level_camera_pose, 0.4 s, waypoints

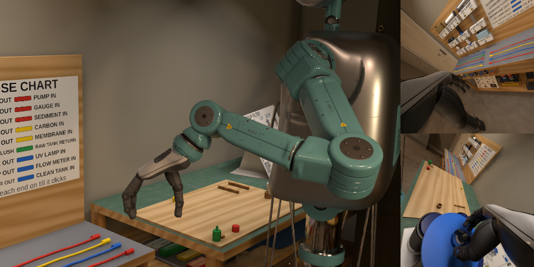R 427 441 2061, 0 100 0, -98 0 -18, 49, tips 16 15 124, 24 79 125, 7 78 126. L -79 379 1007, 0 100 -1, 100 0 8, 77, tips 15 -1 124, 24 -93 126, 7 -93 126. Base. Camera 658, 1 21 98, 100 -3 0
R607610765500600500402500482049t500500500i500500500m500500500 L480595502500600499600500508077t500500500i500500500m500500500 B500500500

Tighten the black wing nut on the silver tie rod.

R607610765500600500402500482041t499506500i500494500m500493500 Li500499500
